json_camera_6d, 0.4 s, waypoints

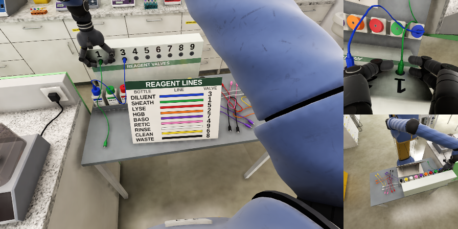R -360 -256 833, 0 61 79, -98 17 -13, 33, tips 0 -27 159, 15 26 160, -15 30 160. Base. Camera 1508, 0 -64 -77
{"arm": {"position": [-0.360, -0.256, 0.833], "rotation": [0.215, 0.776, -0.593, -0.977, 0.169, -0.133], "gripper": 0.033, "thumb": [0.000, -0.027, 0.159], "index": [0.015, 0.026, 0.160], "middle": [-0.015, 0.030, 0.160]}, "base": [0.000, 0.000, 0.000]}

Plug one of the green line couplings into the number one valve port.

{"arm": {"position": [-0.360, -0.250, 0.828], "rotation": [0.214, 0.776, -0.594, -0.977, 0.168, -0.132], "gripper": 0.030, "thumb": [0.000, -0.028, 0.159], "index": [0.015, 0.026, 0.160], "middle": [-0.015, 0.026, 0.161]}, "base": [0.000, 0.000, 0.000]}
